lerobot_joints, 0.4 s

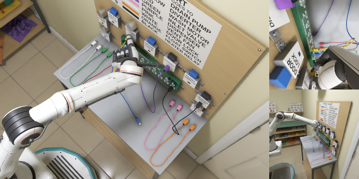R joints 12 33 78 37 68 80, 840 52 275, 68 73 -6, -14 6 -99, 0, tips 18 53 175, 23 82 178, 10 64 89, -14 61 79, -31 60 72. Torso joints 493. Base. Camera 362 -459 1368, 27 27 -92, 69 -72 -1
{"j1.pos": 12.0, "j2.pos": 32.9, "j3.pos": 78.0, "j4.pos": 36.6, "j5.pos": 68.4, "j6.pos": 80.1, "grip.pos": 0, "thumb_x.pos": 18.2, "thumb_y.pos": 53.5, "thumb_z.pos": 175.1, "index_x.pos": 23.1, "index_y.pos": 81.8, "index_z.pos": 178.4, "middle_x.pos": 9.6, "middle_y.pos": 63.7, "middle_z.pos": 88.9, "ring_x.pos": -14.3, "ring_y.pos": 61.4, "ring_z.pos": 78.9, "little_x.pos": -31.2, "little_y.pos": 59.7, "little_z.pos": 71.8, "t1.pos": 492.9, "forward.pos": 0.0, "left.pos": 0.0, "turn_left.pos": 0.0}

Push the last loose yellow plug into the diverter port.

{"j1.pos": 11.4, "j2.pos": 33.9, "j3.pos": 75.9, "j4.pos": 35.9, "j5.pos": 68.6, "j6.pos": 82.1, "grip.pos": 0, "thumb_x.pos": 23.6, "thumb_y.pos": 72.3, "thumb_z.pos": 168.8, "index_x.pos": 26.8, "index_y.pos": 57.6, "index_z.pos": 168.8, "middle_x.pos": 9.5, "middle_y.pos": 63.8, "middle_z.pos": 88.9, "ring_x.pos": -14.9, "ring_y.pos": 61.3, "ring_z.pos": 79.1, "little_x.pos": -30.4, "little_y.pos": 59.3, "little_z.pos": 72.3, "t1.pos": 493.0, "forward.pos": 0.2, "left.pos": 0.1, "turn_left.pos": 0.0}
